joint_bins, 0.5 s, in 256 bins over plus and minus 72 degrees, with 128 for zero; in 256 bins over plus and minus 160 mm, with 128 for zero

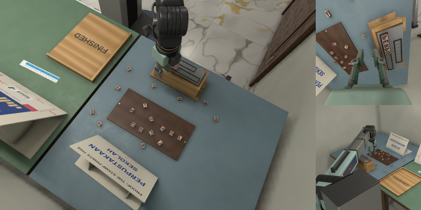R joints 56 90 158 126 0 -90 -38, 466 -618 125, 0 0 -100, 32 95 0, 26. Torso joints 644. Camera 603 -979 743, -13 36 -92, 86 50 7

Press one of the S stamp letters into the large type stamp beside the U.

140 125 145 145 128 131 183 69 128
